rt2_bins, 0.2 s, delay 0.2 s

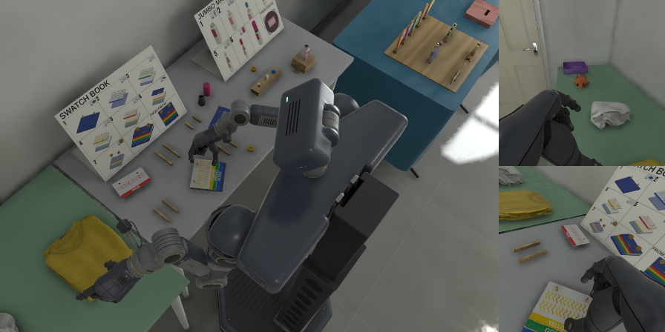R 437 -51 878, -20 33 -92, 85 53 0, 40, tips 15 9 124, 15 85 126, 6 44 74, -10 40 66, -21 39 59. L 311 478 1104, 61 25 -76, 16 -97 -19, 61, tips 15 5 124, 16 -98 125, 6 -44 74, -10 -40 66, -22 -38 60. Base. Camera -141 498 2226, 28 -41 -87, -77 -63 5

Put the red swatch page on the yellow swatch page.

0 143 95 131 126 127 120 185 128 134 127 128 119 127 128 128 128 128 128 128 128 128 128 144 112 116 133 143 105 165 128 120 128 128 136 128 128 128 126 128 127 127 129 127 126 128 128 128
